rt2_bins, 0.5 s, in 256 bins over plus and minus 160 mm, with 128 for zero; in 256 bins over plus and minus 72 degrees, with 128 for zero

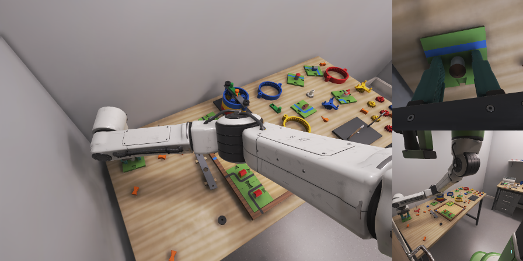R 905 108 23, 7 -3 -100, -37 -93 0, 39. Base. Head -41 54. Camera 498 148 658, 44 -38 -81, -65 -76 0

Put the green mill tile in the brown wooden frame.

0 128 128 128 128 128 128 217 128 128 128 128 128
